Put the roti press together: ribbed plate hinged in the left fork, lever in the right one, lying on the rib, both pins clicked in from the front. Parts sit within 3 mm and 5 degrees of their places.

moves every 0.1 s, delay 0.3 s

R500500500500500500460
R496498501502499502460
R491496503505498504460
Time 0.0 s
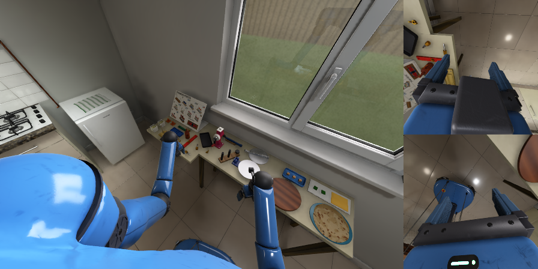C546 R567689317500600507598498518094e561655237 L462689379500599515426510433094e460650293

R481492507509495508500
R469487511515492514460
R461483513520490518460
R456480514522488520500
R456479514523488520500
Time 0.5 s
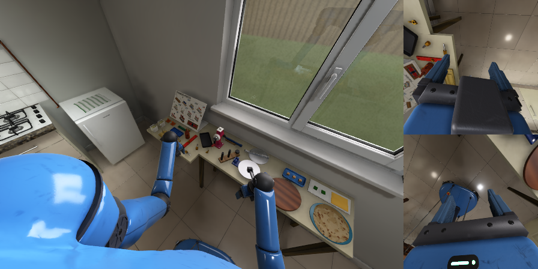C546 R562687319493599515597504523076e561655235 L462689379500599514426510433094e460650293

R459479514522490520500
R467483511517492516500
R478489507511495511500
R488494504506497506500
hold
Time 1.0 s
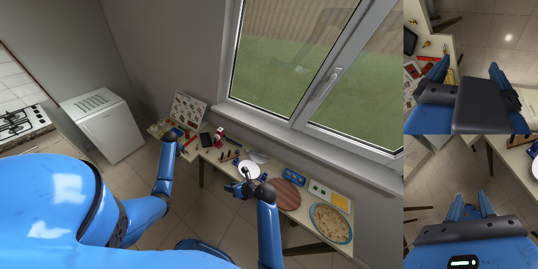C546 R538676327452575546584524549036e560656224 L462689379500599514426510433094e460650293

hold
hold
B501500500
B503500500
B507499500
B511498500
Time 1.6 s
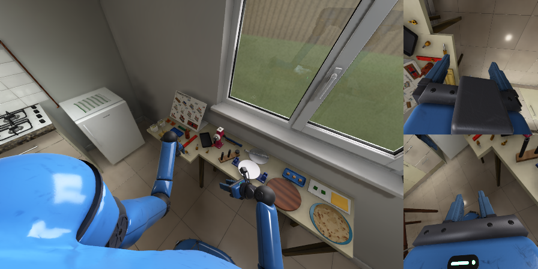C546 R534674328445567550580526554036e560656222 L462689379500599514426510433094e460650293

B514498500
B517498500
B520497500
B523497500
B525497500
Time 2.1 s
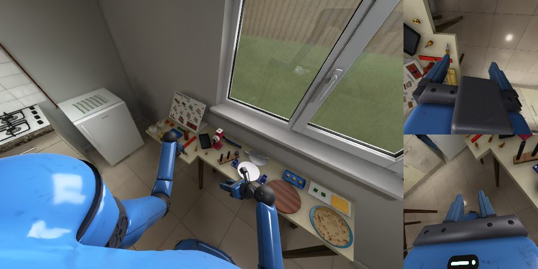C546 R534674328445567550580526554036e560656222 L462689380500599515426510433094e459650293

B527496500
B530496500
B532496500
B534495500
B536495500
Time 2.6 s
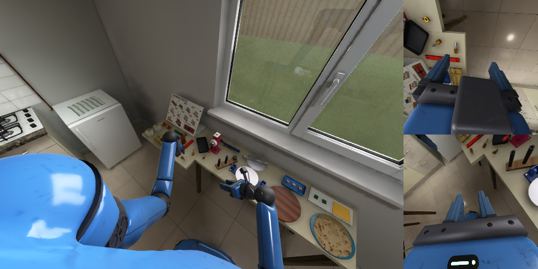C546 R534674328445567550580526554036e560656221 L463689379501599515426510433094e459650292

B537495500
B538495500
B539494500
B539495500
B539495500
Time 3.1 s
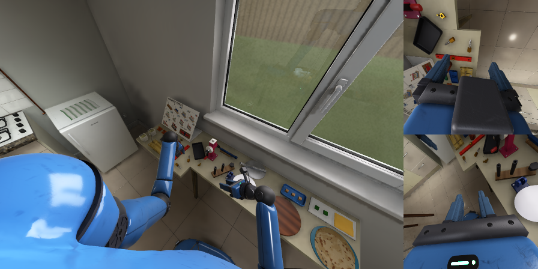C546 R534674328445567549580526554036e559656220 L462689379500599514426510433094e459650291

B539495500
B539494500
B537495499
B536495499
R500499499 L500499499 B535495500
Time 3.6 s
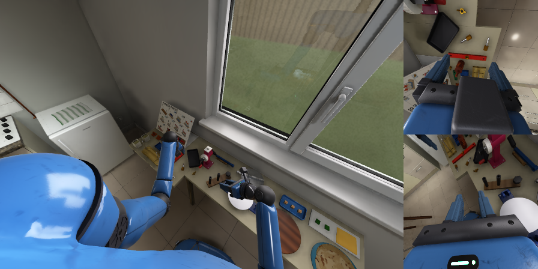C546 R534674328445567549580526554036e559656220 L462689379500599514426510433094e459650291

B534495501
B532496500
B530496500
B528496500
B525497500
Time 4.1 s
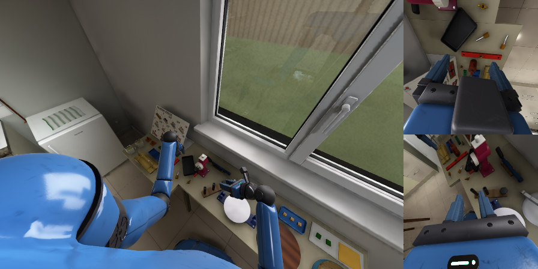C546 R534674328445567549580526554036e559656220 L462689379500599514426510433094e459650291

B522497500
R499499499501500500500 B519497500
B516498500
B513499500
B510499500
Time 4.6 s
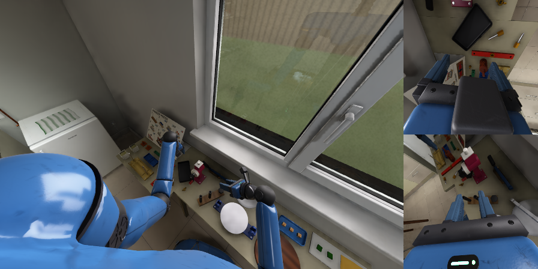C546 R534674328445567550580526554036e560656221 L462689379500599514426510433094e459650292

B507499500
hold
hold
hold
hold
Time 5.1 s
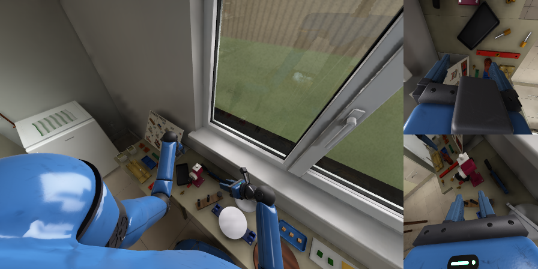C546 R534674328445567550580526554036e560656221 L462689379500599514426510433094e460650292

hold
hold
hold
R500502500 L500502500
R500508499e500508500 L500508499e500508500
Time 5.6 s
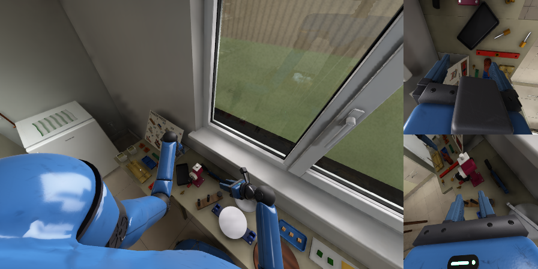C546 R534674328445567550580526554036e560656222 L463689379500599515426510433094e460650294

R500515499e500517500 L500515499e500517500
R500521500e500521500 L500521500e500521500
R500525501e500520499 L500525501e500521499
R500524501e500520499 L500524501e500520499
R500520500e500520500 L500520500e500520500
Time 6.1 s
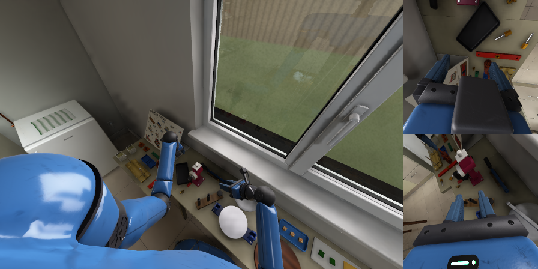C546 R534674328445567550580526554036e560655222 L463690379500599514426510433094e460649293

R500518499e500520500 L500518500e500520500
R500520499e500520500 L500520499e500520500
R500520500e500520500 L500519499e500520500
R500519500e500520500 L500519500e500520500
R500519500e500520500 L500519501e500520500
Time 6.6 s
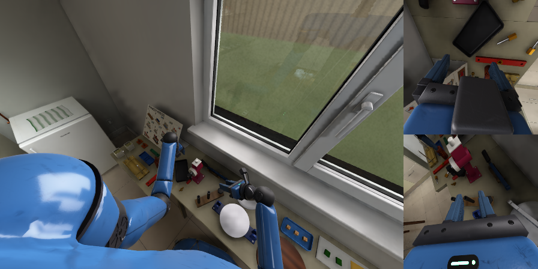C546 R534676328445567550580526554036e560656221 L462691379500599514426510433094e460650293

R500519500e500520500 L500519500e500520500
R500516500e500520501 L500516500e500520501
R500510500e500517502 L500510500e500516501
hold
hold
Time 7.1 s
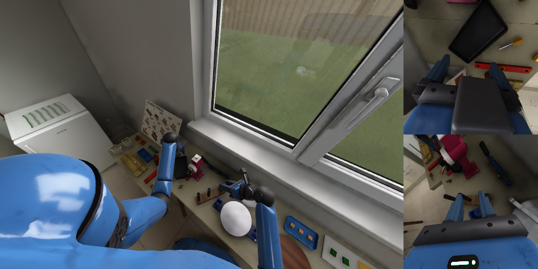C546 R534675328445567550580526554036e560655221 L462691379500599514426510433094e460649293

hold
hold
hold
R501495502 L499499493500496499460
R502488505 L499497485500490497460
R503477511 L498493474501482495460
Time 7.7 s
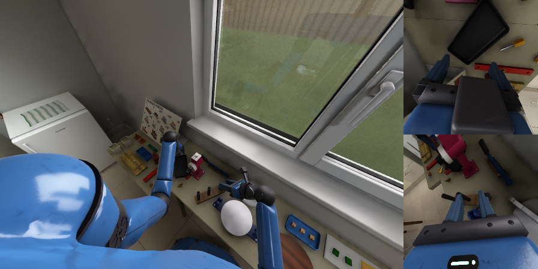C546 R534674328445567550580526554036e560656222 L462689379500599515426510433094e460650293

R504467516501499499500 L497490463501475493500
R505460519503496498500 L497489455500470491460
R505457520504494497500 L499489452499468490463
R505456521506492496500 L506490456497467489500
R505456521508490495500 L514491460496467489500
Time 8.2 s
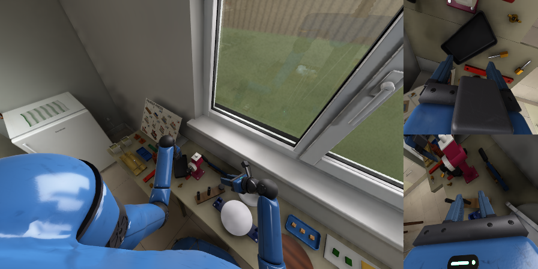C546 R535665333445567550580525555036e561656230 L462686368504599516447516417073e459653283

R505456521508489494500 L523492465495468489500
R506456522508489494500 L530493469494468489500
R506456522507490496500 L535494473493468489500
R505457521506492497500 L540495476492468488500
R505459519504495498500 L545496478491468488500
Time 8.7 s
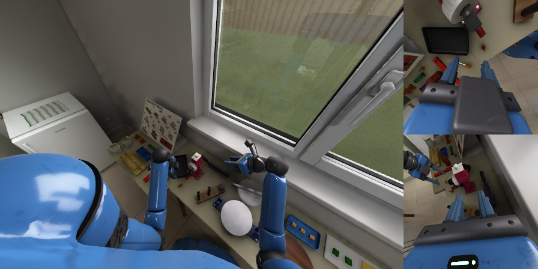C546 R538640344443566549571511569036e564651253 L467681346513598517509516402054e459656263

R505463517502498499500 L547496480490469488500
R503474513 L550496482489469487500
R501484507 L552496484488470487500
R501493503 L553496485488471487500
L554497486487471488500
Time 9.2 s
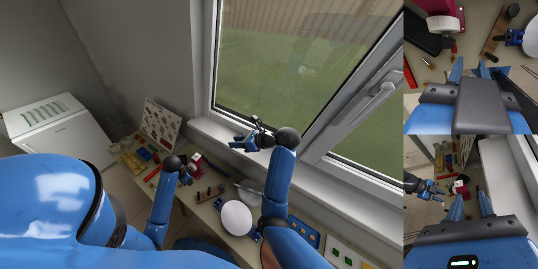C546 R540618355440564547562501578036e568640275 L489678333524596514565495424036e457656255

R500499500 L555498487485472488500
L554498488484473487500
L554499490483473487500
L554501491481473487500
L553503493480474487500
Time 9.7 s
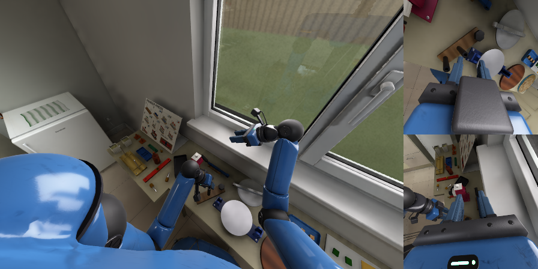C546 R541614357440564548563501578036e569637279 L515676325537592510589468469036e457656258

L552505494478475488500
L550508497476476489500
L548510500475478490500
L545515504473480491500
L541520508472482492500
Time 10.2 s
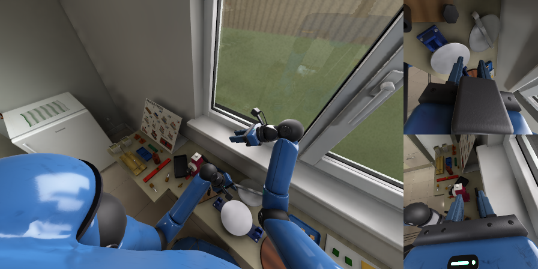C546 R541613357440564548563501578036e569637279 L546677320556583501577447535036e463656264

L537524513470484493500
L534527516469486495500
L530527515472488497500
L524525513477490498500
L515520508486494499500
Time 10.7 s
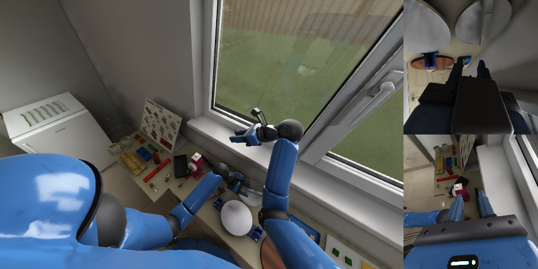C546 R541613357440564548563500578036e569637279 L569687323570570484549470582036e473654275

L506514504494498500500
L501507501
hold
hold
hold
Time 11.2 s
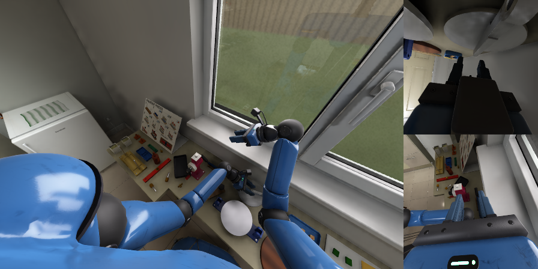C546 R541614357440564548563501578036e568637279 L580698328575559471536500593036e483648287

L504503503
L508506506500500499500
L509511507
L508514506
L504514503
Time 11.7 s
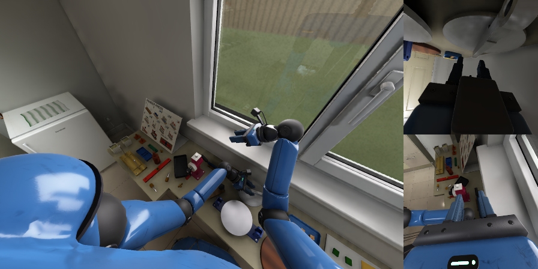C546 R541613357440564548563501578036e569637279 L581700329575559471535500593036e484648288

L501511501
L500505500
hold
hold
L500500500500500500464
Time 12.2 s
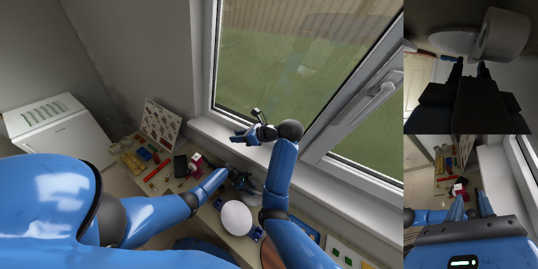C546 R541614357440564548563501578036e568637279 L584707331576558471536500593036e489644293

hold
hold
hold
hold
hold
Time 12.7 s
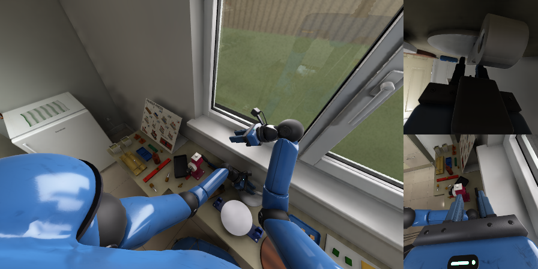C546 R541613357440564548563501578036e569637279 L584707331576558471536500593020e489644293

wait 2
L499492500500498500500
L499483499500496500500
L497468494501497499500
L491457487501500499500
L482459475500506499500
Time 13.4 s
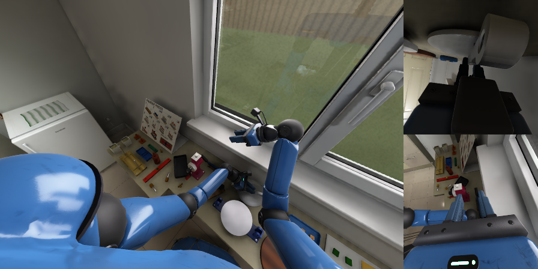C546 R541614357440564548563501578036e568637278 L583706331576559473534500594015e488645292

L475469464499512499500
L469483458499513500500
L465492457500511500500
L463498457500510499500
L463500460500511499500
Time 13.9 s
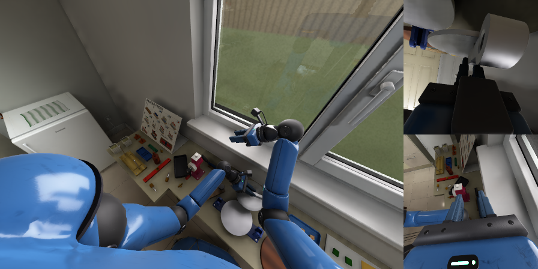C546 R541613357440564548563501578036e569637279 L575688319573559466542500591015e479651281

L466503467499511499500
L473506475499511499500
L484509486499507499500
L494511495
L499507499
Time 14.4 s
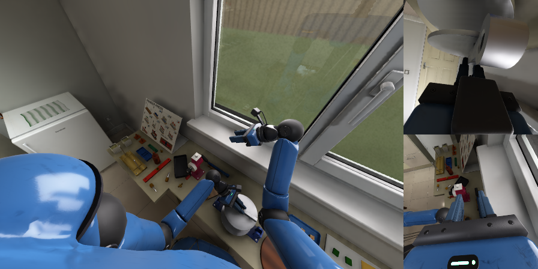C546 R541613357440564548563501578036e569637279 L557688300566559454557500582015e465656267

hold
hold
hold
L499498500
hold
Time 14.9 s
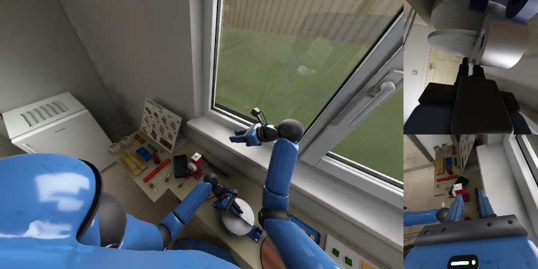C546 R541614357440564548563501578036e568637279 L553693295564558450562500578015e463656265

L499498500
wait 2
L499500499500501499500
L500502499
L501504499
L501507499
L500509499
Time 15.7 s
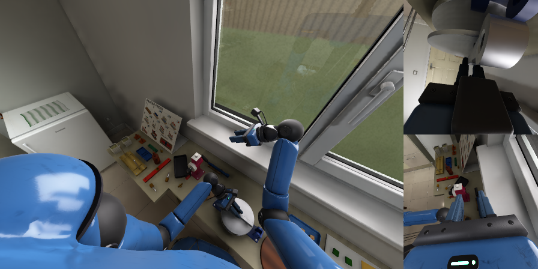C546 R541614357440564548563501578036e569637279 L553693295564558449563500578015e463656265

L500509499
L499509500500500500500
L499507501
L498505501
L498502501
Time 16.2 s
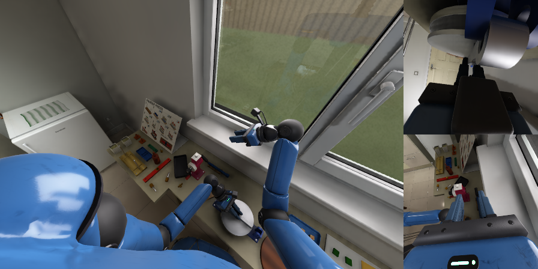C546 R541614357440564548563501578036e568637279 L554698295564558449563499578015e464656265

hold
L499500500
hold
hold
R498506501500500500496 L500501500500500500522
R496513502 L500500500
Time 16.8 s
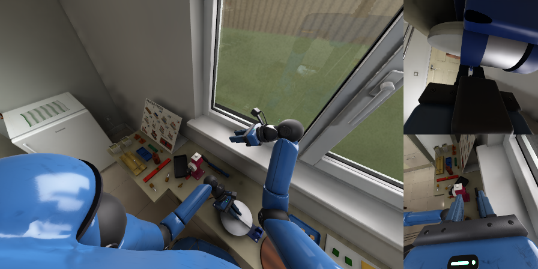C546 R541614357440564548563501578036e569637279 L553701296563558449563500578015e464656266

R493524504 L500494500
R490534506 L499486500501501499500
R487541506 L493478499506505497500
R486545506 L485477498512511496500
R486546505 L477482497518518494500
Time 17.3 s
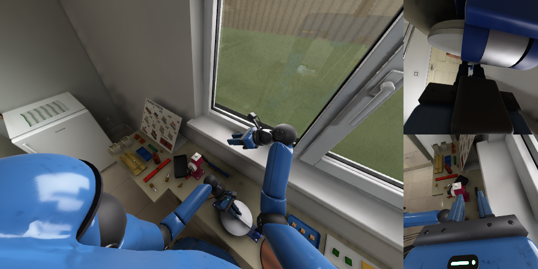C546 R539622359440564548563501578032e567640276 L553699295563558449563500577023e464656266

R486546505 L472489497522523492500
R486546505 L471494498524525492500
R486547504501500499500 L471498498524526493500
R486547504 L472500498523527493500
R486546505500500500500 L472502498522528494500
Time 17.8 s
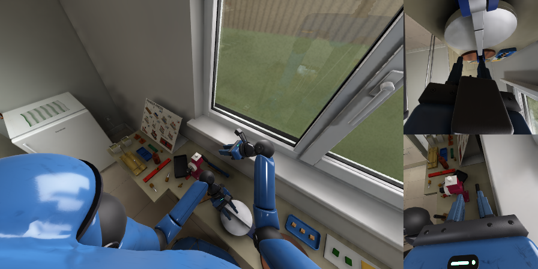C546 R531647362440564547562501578032e563647265 L542690295555568451581471551037e461656262

R487546506 L472503499522528494500
R488546507 L472503499522529494500
R489546509 L473503499521530495500
R491546511 L473504499519530495500
R493542511 L473505499518530495500
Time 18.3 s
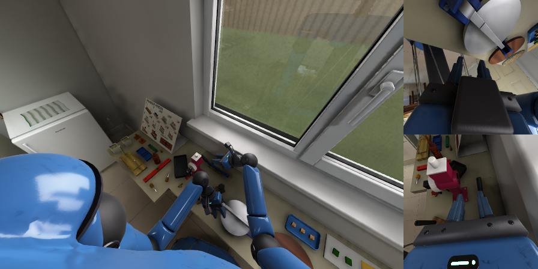C546 R523673365440564547562500578032e560649259 L527690294540582459587451488037e456656256

R495536510 L473504500518531496500
R498526506 L473503500518531496500
R499516502 L473503499517532496500
R500507500 L473503498516532497500
L473503499516532497500
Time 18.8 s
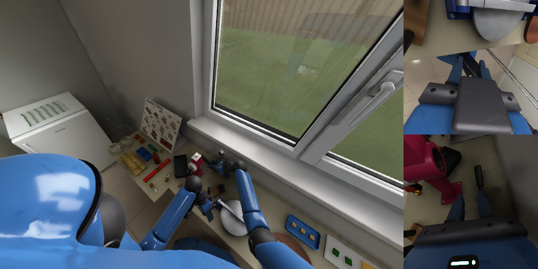C546 R519694370440564547562500578032e558648263 L513692293529591470561458433037e450655248

L473502499515533497500
R500500500 L472501498514534498500
L473501498513532499500
L476500499511529499500
L482500499508522500500
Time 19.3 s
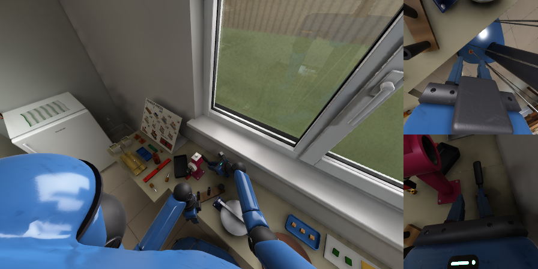C546 R519699371440564548562500578032e558647264 L497694293520597485500485401037e444652236

L489500499505514501500
L495500500503507500500
hold
hold
hold
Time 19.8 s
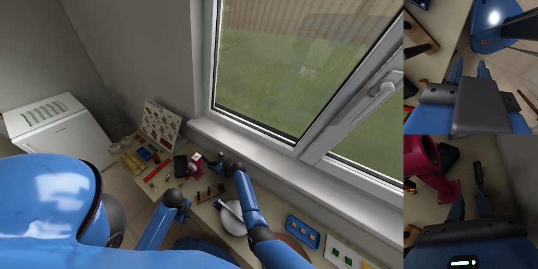C546 R519699371440564548562500578032e558647264 L487694292516598493460500408037e442648226

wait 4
R504503505
R507506511500499500500
R509511514
R509516514
R506516508
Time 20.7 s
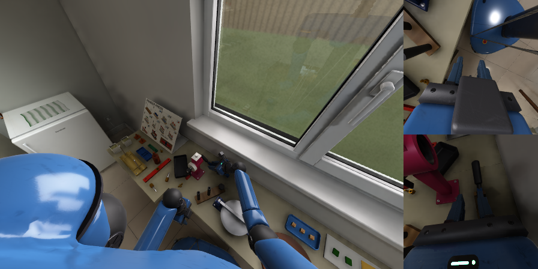C546 R520700372440564548562500578032e559646265 L486694292517598493460501408037e442647225

R503512503
R501506500
R500501499
hold
R500500500500499500468
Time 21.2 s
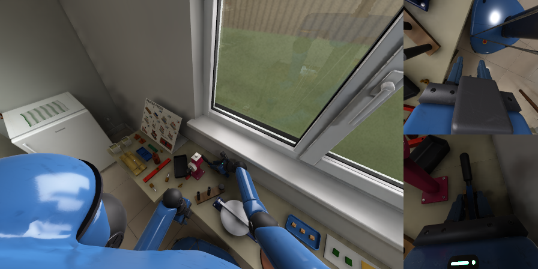C546 R523707377440564547562500579032e560641274 L486694292517598493460501408037e441647225

R500500500
hold
hold
hold
hold
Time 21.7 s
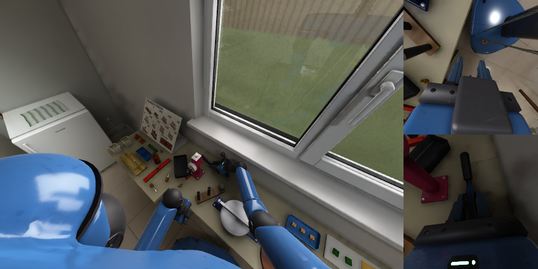C546 R523707377439564547561500579020e560641274 L486694292517598493460501408037e441647225

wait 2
R499493500503502497500
R499485498506504495500
R502477489506504496500
R507473478504503498500
R514477465499500501500
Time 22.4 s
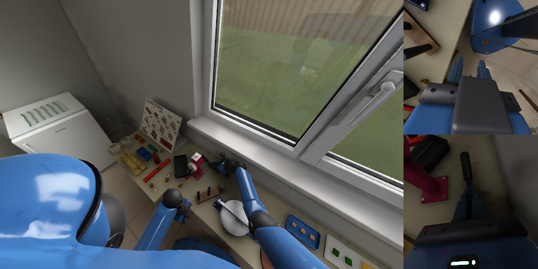C546 R523707377440564547561499579013e559642272 L486694292517598493460501408037e441647225

R519483456495498505500
R520487452494497506500 L501500500
R519490450496497504500
R517491449498498502500
R516491449
